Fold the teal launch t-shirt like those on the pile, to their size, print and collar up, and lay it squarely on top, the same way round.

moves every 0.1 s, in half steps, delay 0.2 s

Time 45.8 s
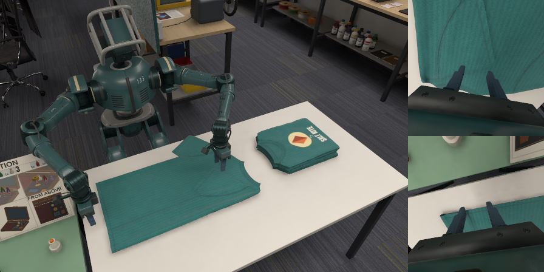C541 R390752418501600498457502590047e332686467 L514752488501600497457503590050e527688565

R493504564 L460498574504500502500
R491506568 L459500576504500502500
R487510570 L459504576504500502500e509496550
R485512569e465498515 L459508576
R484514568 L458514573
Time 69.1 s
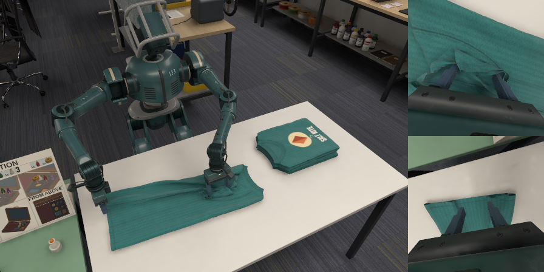C541 R398752428500600500457500590051e356684489 L515767457509597480410499457080e527700540

L513500475488500493500
L511496476487500495500
L510480481490500497500
L508464489
L508454493496500498500
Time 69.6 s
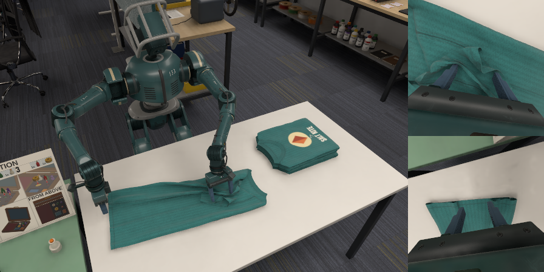C541 R398752428500600500457500590051e356684489 L519766450514594469410499457080e526700540

L508454493
L506454492496500498500
L504458493
L504476497
L501492498
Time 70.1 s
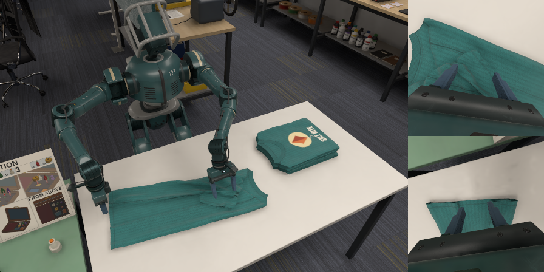C541 R398752428500600500457500590051e356684489 L521754448516593466410500457080e527695540

hold
hold
L503500506501508498497
L508500511504518497495
L509500514505522498500e518494509
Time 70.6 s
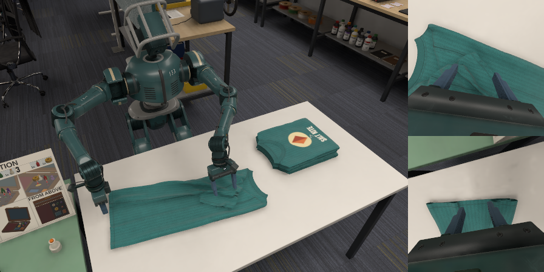C541 R398752428500600500457500590051e356684489 L521752448516593466409500458080e528695540

L509500514507524499497e516492509
L510498515507526499500
L513500518508526498500
L512500520506528497500
L510500519508530498495
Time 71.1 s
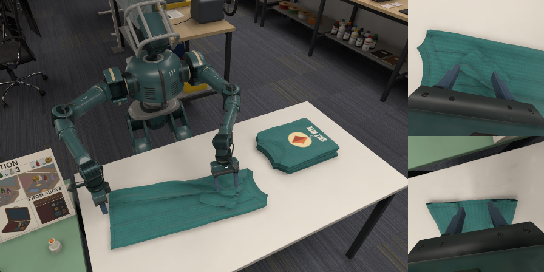C541 R398752428500600500457500590051e356685489 L524751452510594468402503479072e533693543

L512500520508532498500
L512500520508532498500
L514500521509532496500
L514500521509534496495
L514500521508534498500
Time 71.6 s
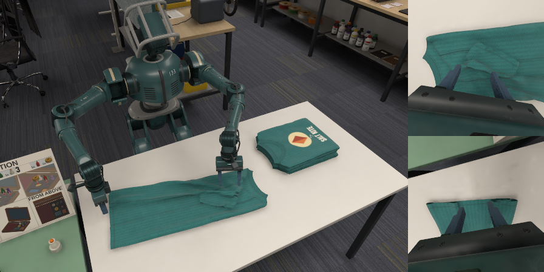C541 R398752428500600500457500590051e356685489 L527751457504596473401507508067e537694546

L514500521510536499500
L514498521511536497500
L514498521509534496495e509492505
L514498521509534496500
L513498523509534496500
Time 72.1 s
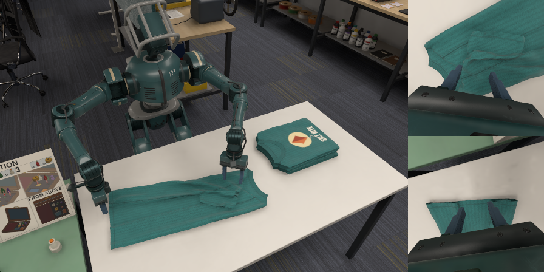C541 R398752428500600500457500590051e356684489 L530751463500598481409507541058e540693548

L512500520508534498500
L512500520508532498495
L512500520508532498500
L512500520508530498497
L511500517508528498500
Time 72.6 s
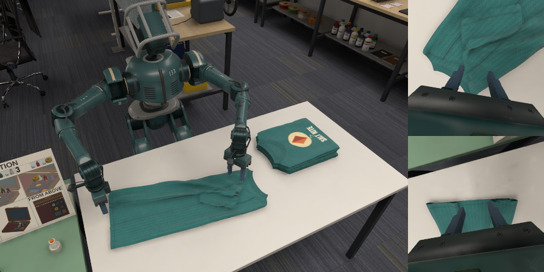C541 R398752428500600500457500590051e356684489 L534751468498599489426506568052e541693550

L511500517506528497500
L509498516506528497500
L510498515506524497495
L509500514506522497500
L509500512505520498500
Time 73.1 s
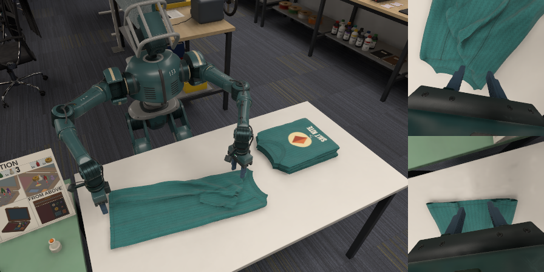C541 R398752428500600500457500590051e356684489 L537751473499600496447502585045e542693551

L505500507
hold
L500500500501500498500
L500500500
L498500499
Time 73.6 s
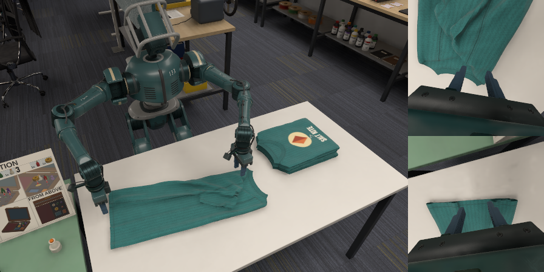C541 R398752428500600500457500590051e356684489 L538751475500600499457500590044e542693551

Re499500502 L493500487496506498500e492492494
L488502475495510497500
L483502468494514494500
L481504467492516494500
L482506465490516493500
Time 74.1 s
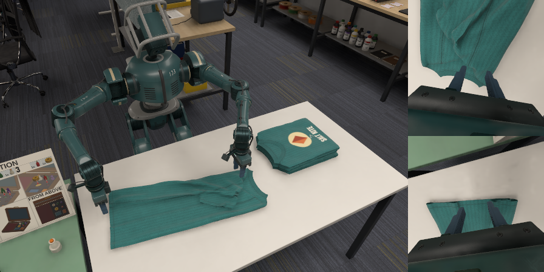C541 R398752428500600500457500590051e356684489 L536751472502600497462503592044e539692548

L482508465489518492500
L482512465489518492500
L484514466489520492500
L488516468489520492500
L488518471489520492500
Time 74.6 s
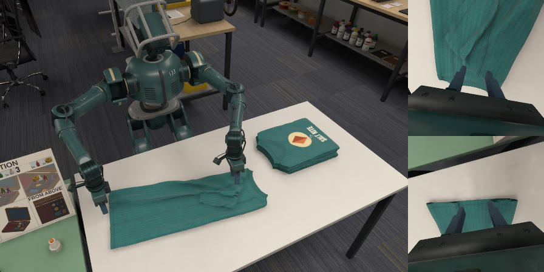C541 R398752428500600500457500590051e356684489 L531753463508599488478514597044e534694544

L491518475489520492500
L493518478489520492500
L494520481492514494500
L497522485496510495500
L498524487
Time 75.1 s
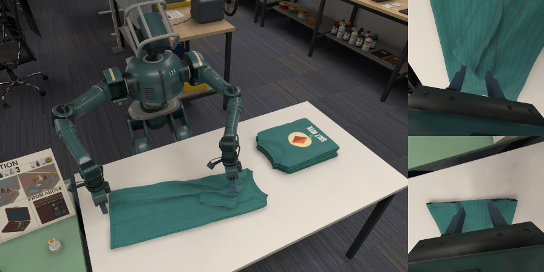C541 R398752428500600500457500590051e356684489 L529758456512596476498524597044e532697543

L499528488
L499530493
L500524496498500499500
L502514496
hold
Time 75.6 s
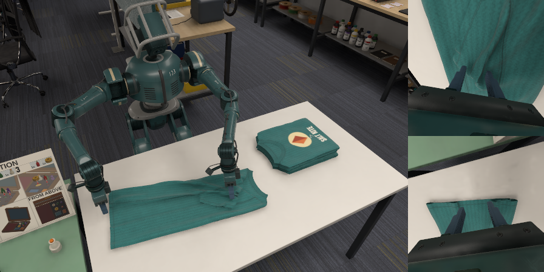C541 R398752428500600500457500590051e356684489 L528765453513596475501526597044e528701541

hold
L500500500
L500500500500500500492
hold
L500502500499500502484
hold
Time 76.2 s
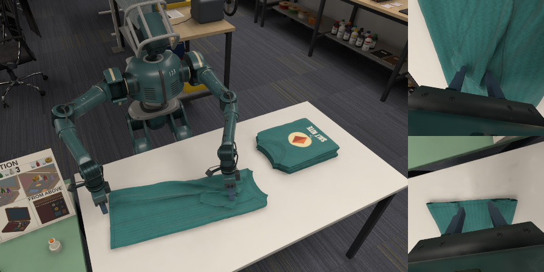C541 R398752428500600500457500590051e356684489 L529766452513596474501526597036e528702541

L501502498500500500490
L501502498500500500490
L500504500500500500490
L500502500500500500491
L500502500500500500495
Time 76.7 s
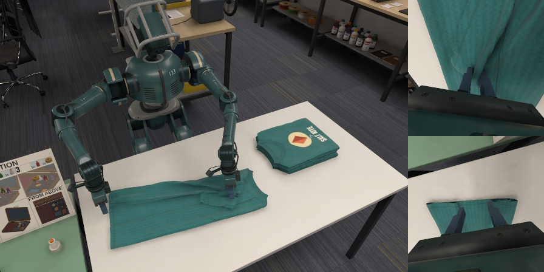C541 R398752428500600500457500590051e356684489 L529767452512596474501526596009e528702541

hold
hold
hold
L499498502
L498488508
L497476514e525476513
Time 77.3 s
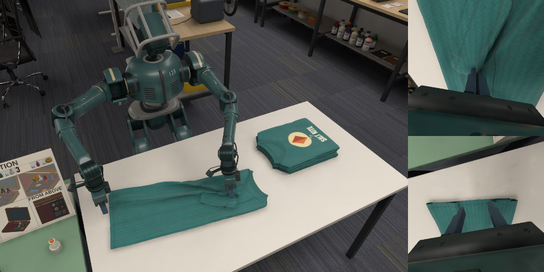C541 R398752428500600500457500590051e356684489 L529767452512596474501526596003e528702541

L497470519
L493470521
L494468528503496504500
L494464536504494505500
L494462540506492506500
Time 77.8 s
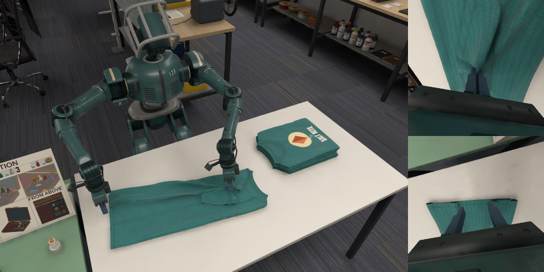C541 R398752428500600500457500590051e356684489 L527759458512596474500526597003e536696545

L494460540506492506500
L494460540508492506500
L494466536506494506500
L495480522505496503500
hold
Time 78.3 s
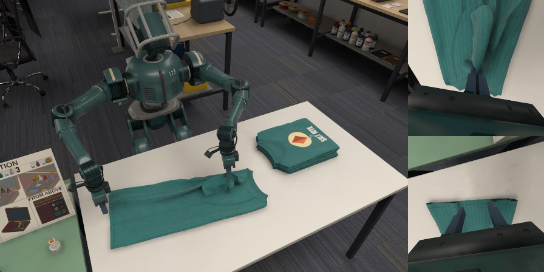C541 R398752428500600500457500590051e356684489 L526749468509598480492521597003e543690551

hold
L500500500
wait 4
L498490512502498501500
L496480525504496502500
L494474533503494504500e517478518
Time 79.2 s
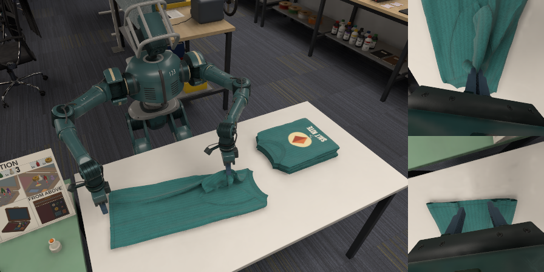C541 R398752428500600500457500590051e356684489 L525748470509598482491519598003e544690552

L493474535504492505500
L491474538505492503500
L490478540505492503500
L488478543505492503500
L487480545507490504500
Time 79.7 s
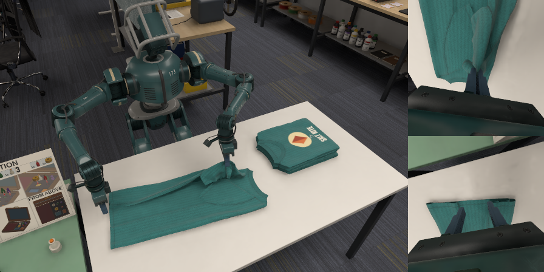C541 R398752428500600500457500590051e356685489 L523741479507599485484516598003e548685558

L488484548507490504500
L485490549506490506500
L484496551506490506500
L481500551507490504500e514490521
L481504553507490504500e515490524
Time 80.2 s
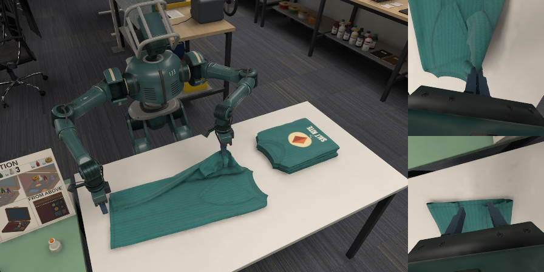C541 R398752428500600500457500590051e356685489 L519737492504599491475510596003e553683564

L480508555505488503500e516500525
L479512557505488503500
L476516557507488504500
L477518556507488504500
L478520554505488503500
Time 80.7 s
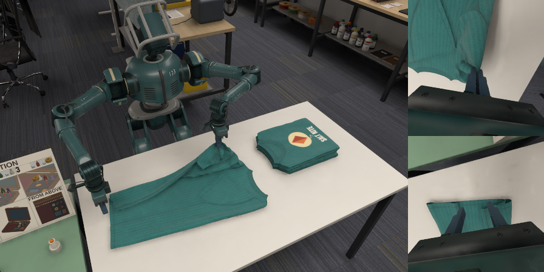C541 R398752428500600500457500590051e356684489 L514739506502600496465505593003e557683571

L479524552505492503500
L478526549504494502500
L478530545
L479534543e507506513
L482536542
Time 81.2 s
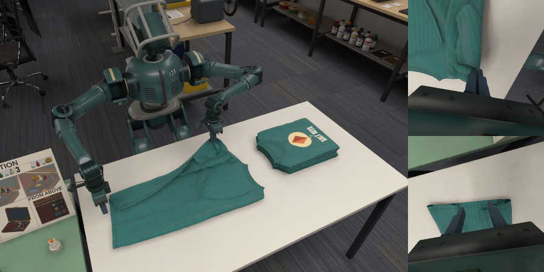C541 R398752428500600500457500590051e356684489 L508745520500600500457501590003e560687575

L481532540
L480530541502500501500
L481524540
L483518541
L483514541
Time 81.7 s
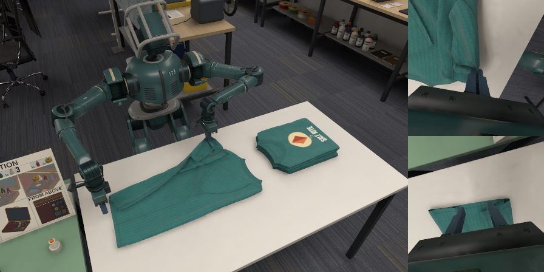C541 R398752428500600500457500590051e356685489 L502754532500600500457500590003e562690578

L481512540
L483512536
L484510534
L486506531
L491502520
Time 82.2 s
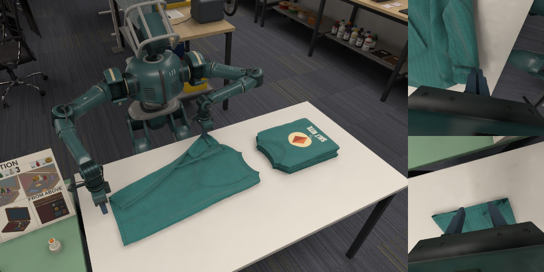C541 R398752428500600500457500590051e356685489 L498758542500600500457500590003e562692579

hold
hold
hold
hold
hold
L503486495
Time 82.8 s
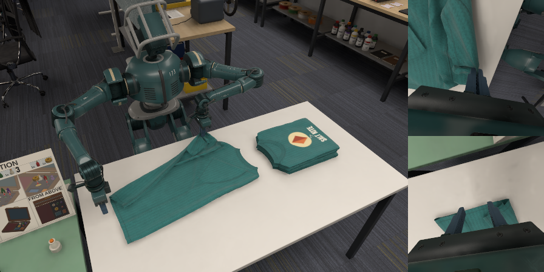C541 R398752428500600500457500590051e356685489 L496758545500600500457500590003e562692580

L507470488
L507460483
L508458481
L510454478e499470502
L512452477
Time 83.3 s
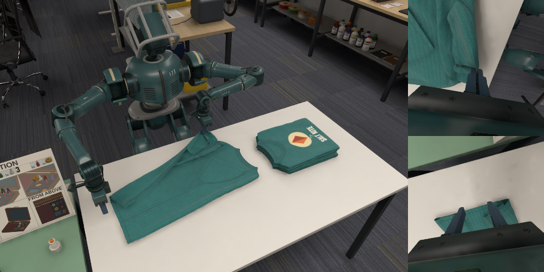C541 R398752428500600500457500590051e356685489 L497751542500600500457500590003e562688580

L512450473
L513450471
L515450467
L516452466
L517454464
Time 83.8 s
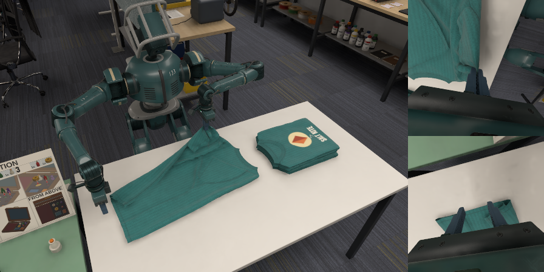C541 R398752428500600500457500590051e356684489 L501737535500600500457500590003e562682580

L515454463
L516454461
L516456461
L518460462e487478486
L516464461
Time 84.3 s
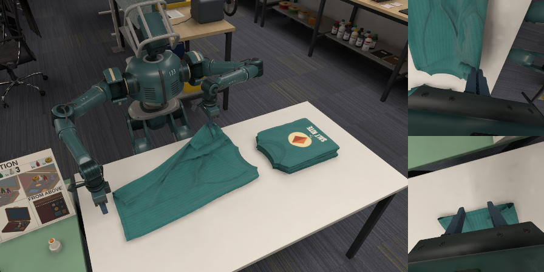C541 R398752428500600500457500590051e356684489 L506725524500600500457500590003e559677577

L516468461
L515470463
L515472467
L512478473
L507488483
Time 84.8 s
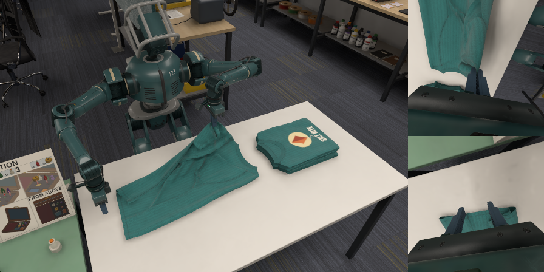C541 R398752428500600500457500590051e356684489 L510716514500600500457499590003e556673573

hold
L500498500
hold
hold
hold
hold
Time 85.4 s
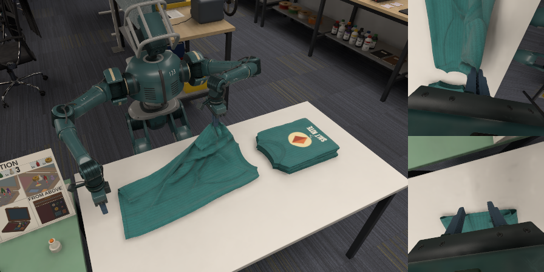C541 R398752428500600500457500590051e356684489 L511714512500600500457500590003e556673572

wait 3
L496514512
L489528524
L486536534
L485540537
L482544538e513512518
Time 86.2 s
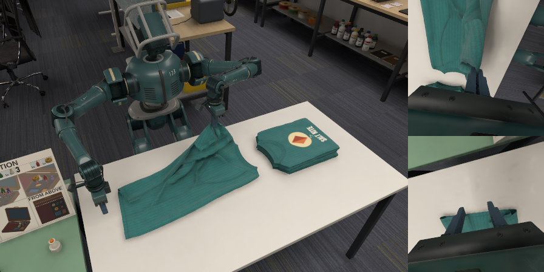C541 R398752428500600500457500590051e356684489 L509719517500600500457500590003e557675574

L484548539
L483552541
L482556542500500500500
L481556540
L482558538
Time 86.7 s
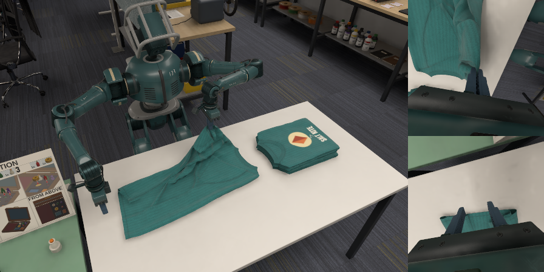C541 R398752428500600500457500590051e356684489 L504733527500600500457500590003e560680578

L482560538
L485560537e503518504
L486558535e504520505
L486556531
L488554527
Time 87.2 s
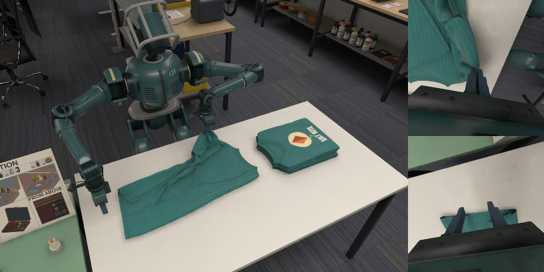C541 R398752428500600500457500590051e356684489 L500749537500600500457500590003e562686580

L489550526
L489546524
L491538520500500500537
L494522511
L498508504
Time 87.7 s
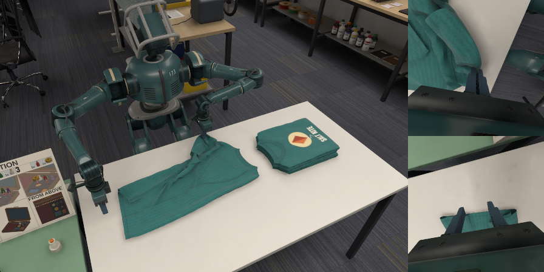C541 R398752428500600500457500590051e356685489 L497762544500600500457500590009e562694579

hold
hold
hold
L501496498
L506480494
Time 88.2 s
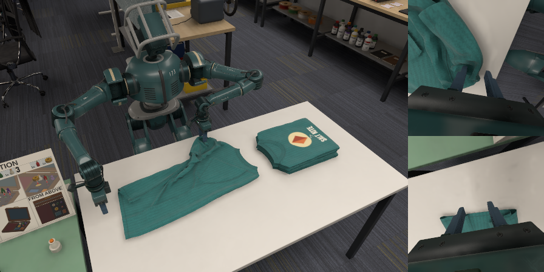C541 R398752428500600500457500590051e356685489 L496763545500600500457500590040e562694579

L511462492500500500504
L514454491
L516456488
L529468475
L546480461e506486519
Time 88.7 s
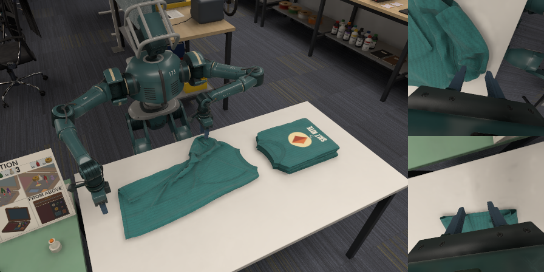C541 R398752428500600500457500590051e356685489 L499754542500600500457500590044e563690582

L554486454e503486515
L554488454
L554486454
L554486454
L554486454
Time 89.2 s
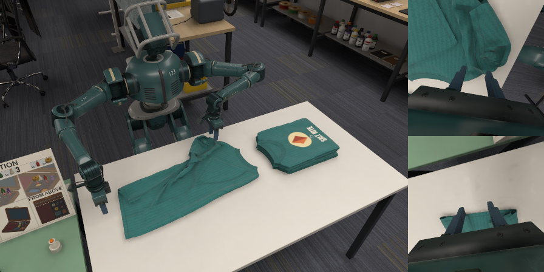C541 R398752428500600500457500590051e356684489 L513749531500600500457500590044e564687586

L554486454
L553486456
L550488459
L532492474
hold
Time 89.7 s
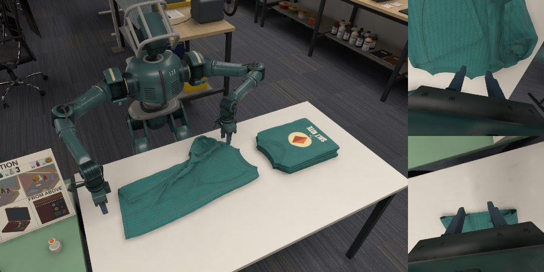C541 R398752428500600500457500590051e356684489 L527746519500600500457500590044e564687585

L501500498
hold
B501500500
B510500500
B525500500
B537500500
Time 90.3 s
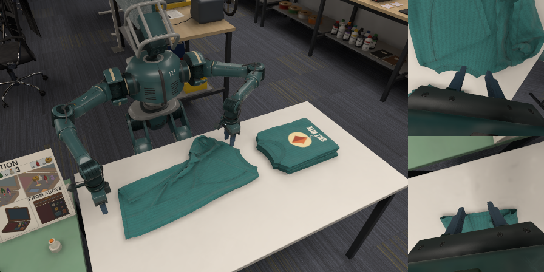C541 R398751427500600500457500590051e356684488 L529745517500600500457500590044e564687583

B541500500
B533500500
B517500500
hold
hold
